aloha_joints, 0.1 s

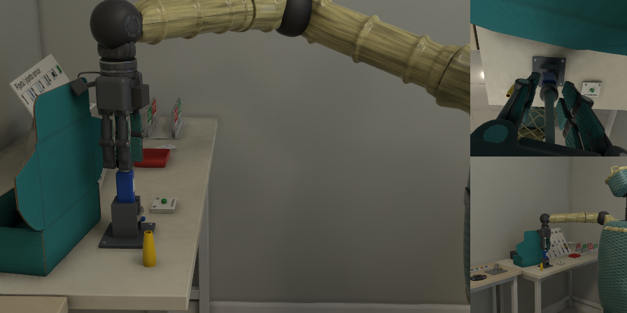R joints 109 27 79 89 107 89 -114, 793 -30 163, 0 0 -100, -9 -100 0, 39. Torso joints 516. Camera 436 925 485, 15 -94 -31, -99 -16 1
[1.908, 0.477, 1.380, 1.562, 1.865, 1.546, -1.994, 0.34, 0.516]

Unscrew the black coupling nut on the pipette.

[1.926, 0.472, 1.356, 1.558, 1.882, 1.533, -1.557, 0.34, 0.517]
